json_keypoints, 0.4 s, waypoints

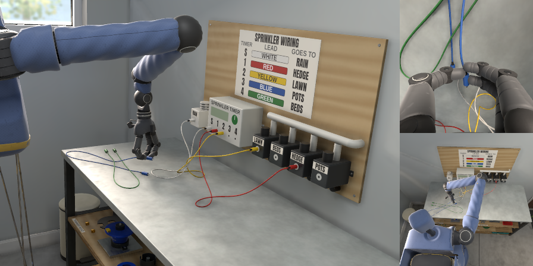R 669 -19 939, 4 -8 -100, 90 44 0, 0, tips 0 -14 159, 15 3 159, -15 14 160. Base. Camera -160 -1661 1583, 53 80 -27, 84 -54 6
{"arm": {"points": [663.9, -9.6, 1058.5, 659.9, -23.3, 938.9, 677.8, -14.4, 939.0], "thumb": [0.0, -13.7, 158.8], "index": [15.2, 2.7, 159.1], "middle": [-15.2, 14.0, 160.5]}, "base": [0.0, 0.0, 0.000]}

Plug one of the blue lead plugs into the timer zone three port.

{"arm": {"points": [663.5, -10.3, 1168.4, 659.6, -24.1, 1048.9, 677.5, -15.2, 1048.9], "thumb": [0.0, 2.3, 148.8], "index": [15.2, -8.4, 152.2], "middle": [-15.2, -1.0, 152.6]}, "base": [0.1, 0.1, 0.000]}
